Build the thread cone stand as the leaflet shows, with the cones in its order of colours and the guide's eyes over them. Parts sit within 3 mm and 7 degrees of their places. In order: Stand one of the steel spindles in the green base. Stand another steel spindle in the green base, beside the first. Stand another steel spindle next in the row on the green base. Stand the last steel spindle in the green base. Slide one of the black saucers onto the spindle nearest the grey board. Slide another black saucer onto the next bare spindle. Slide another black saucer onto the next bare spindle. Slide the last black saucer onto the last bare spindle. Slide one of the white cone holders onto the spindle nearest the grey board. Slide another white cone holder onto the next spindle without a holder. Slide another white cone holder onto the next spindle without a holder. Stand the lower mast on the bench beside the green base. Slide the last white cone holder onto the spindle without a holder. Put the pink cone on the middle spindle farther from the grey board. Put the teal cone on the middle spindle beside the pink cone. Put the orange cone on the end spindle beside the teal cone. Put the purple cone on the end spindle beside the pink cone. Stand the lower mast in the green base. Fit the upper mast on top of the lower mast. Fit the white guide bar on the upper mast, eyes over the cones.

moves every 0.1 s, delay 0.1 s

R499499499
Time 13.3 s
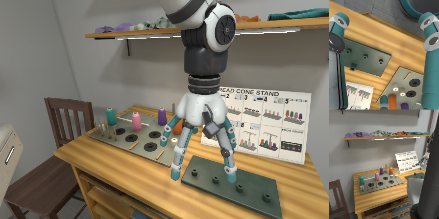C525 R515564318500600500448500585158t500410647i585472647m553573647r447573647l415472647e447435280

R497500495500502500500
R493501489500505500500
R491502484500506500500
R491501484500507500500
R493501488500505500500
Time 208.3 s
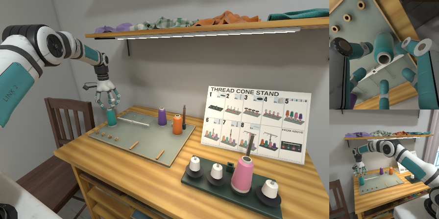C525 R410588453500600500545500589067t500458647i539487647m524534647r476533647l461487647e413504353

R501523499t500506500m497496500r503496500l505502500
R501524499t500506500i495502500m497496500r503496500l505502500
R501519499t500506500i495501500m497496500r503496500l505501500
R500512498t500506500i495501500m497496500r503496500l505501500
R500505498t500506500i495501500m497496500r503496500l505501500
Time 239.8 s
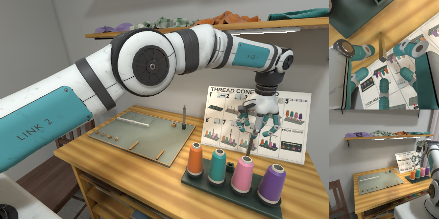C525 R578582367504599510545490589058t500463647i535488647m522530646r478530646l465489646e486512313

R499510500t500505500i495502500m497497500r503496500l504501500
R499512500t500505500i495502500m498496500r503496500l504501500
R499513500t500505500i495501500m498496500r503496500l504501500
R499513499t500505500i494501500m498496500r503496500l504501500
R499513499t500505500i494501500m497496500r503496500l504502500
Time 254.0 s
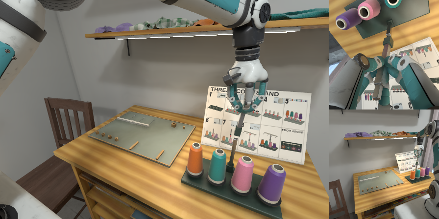C525 R558554357514599500524496597009t500488647i511497647m508510646r493510646l488496647e463480304

hold
R498499500
hold
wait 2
R498499499500502498500
R498499499500503495500
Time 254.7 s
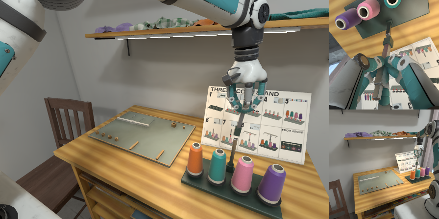C525 R558554357514599500524496597009t500488647i511497647m508510646r493510646l488496647e462479304

R497499499500504494500
R497499500500504494500
hold
hold
hold
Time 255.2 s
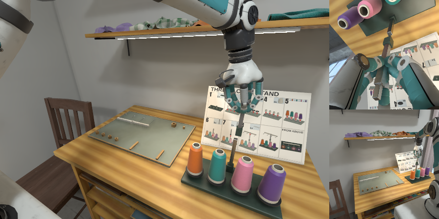C525 R558554357523597499529494596009t500488647i511497647m508510646r493510646l488496647e459476303

R498500498
R496501497499500500500
R495501496
R495502496t500510494m496492495r503489494l516504490
R495502496
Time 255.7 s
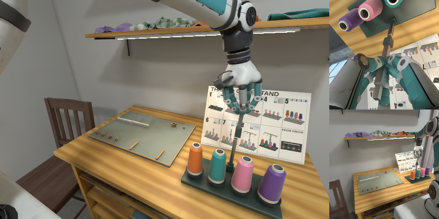C525 R556555356522597498529495596009t500488647i511497647m508510646r493510646l488496647e458476303

R496502497
R497502498
R499502499
R499503500
R499504499
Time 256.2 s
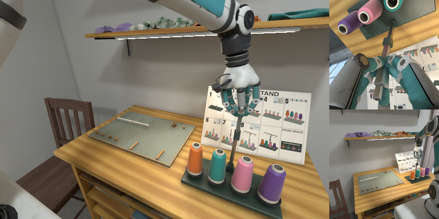C525 R555557355522597498529495596009t500488647i511497647m508510646r493510646l488496647e457475302

R499504499
R499504499
R499505499
R499505499
R499505499
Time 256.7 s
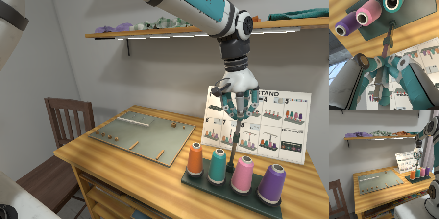C525 R555560355522597498529495596009t500488647i511497647m508510646r492510646l488496647e457475303

R499504499i486500492
R500504499
R500505500
R499505500
R499503499
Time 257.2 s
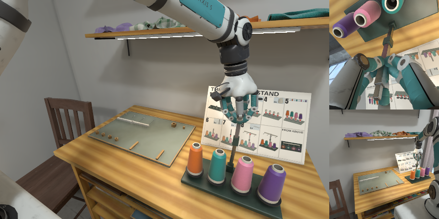C525 R555563355522597498529495596009t500488647i511497647m508510646r493510646l488496647e458476303

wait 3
Rt500507496i491500495m497495497r502493496l511503494
R499501500t500502499i498500499m499499499r500498499l503501499
Rt500499500i501500500m500501500r500501500l499500500
R499500499m501500500
R500499499t500499500i501499500m501500500r499500500
R500496499t500499500i501499500m501501500r499500500l500500499
